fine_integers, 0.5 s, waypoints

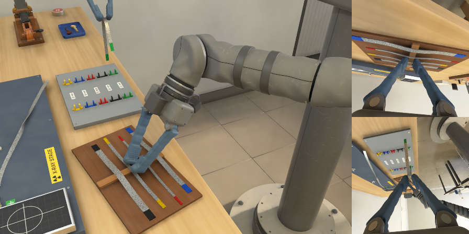R 580 -385 188, 7 58 -81, -99 11 0, 9. L 695 26 24, 61 6 -79, -9 100 0, 15. Camera 888 508 520, -41 -69 -59, -86 52 0
58024,-38509,18837,-17425,19501,5620,912,69539,2588,2432,-1133,24782,387,1488

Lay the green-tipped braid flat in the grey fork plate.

58113,-35884,16371,-17425,19501,5619,919,69538,2580,2432,-1133,24782,387,3400
